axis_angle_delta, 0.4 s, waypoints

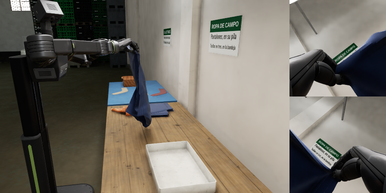R 569 -217 1402, 77 29 -57, 54 19 82, 0, tips 11 33 105, 19 41 105, 4 44 106, -11 38 103, -23 40 92. L 567 209 1402, 77 -27 -57, -54 19 -82, 0, tips 13 -30 105, 18 -42 105, 4 -42 106, -10 -39 102, -23 -40 91. Base. Camera 448 -1361 1470, 14 95 -28, 99 -15 -1

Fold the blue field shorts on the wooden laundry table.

right position: 0.1 -0.1 0.0; rotation: -0.30 0.85 0.44 0.1; thumb: 0.6 3.4 -1.9; index: -0.4 -1.9 -1.0; middle: 0.0 -1.1 -0.6; ring: 0.0 0.0 0.0; little: 0.0 0.0 0.0
left position: 0.1 0.0 0.0; rotation: -0.54 0.61 -0.58 0.1; thumb: 0.4 -3.5 -1.9; index: -0.3 2.1 -1.0; middle: 0.0 1.0 -0.6; ring: 0.0 0.0 0.0; little: 0.0 0.0 0.0
base: -11.4 -0.1 0.1
